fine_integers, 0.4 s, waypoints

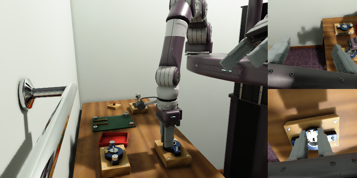R 417 84 60, -1 0 -100, -20 -98 1, 24. L 390 310 350, 76 -13 -63, -35 -91 -22, 94. Base. Camera 764 601 401, -39 -89 -25, -91 41 -2
41726,8419,5954,31203,-3212,-119,2407,39014,31049,34986,-27157,6459,-13262,9400,0,0,0

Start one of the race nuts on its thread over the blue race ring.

42072,7791,7344,31200,-3176,-7,2407,39018,31099,34970,-27142,6459,-13265,9400,44,9,-3
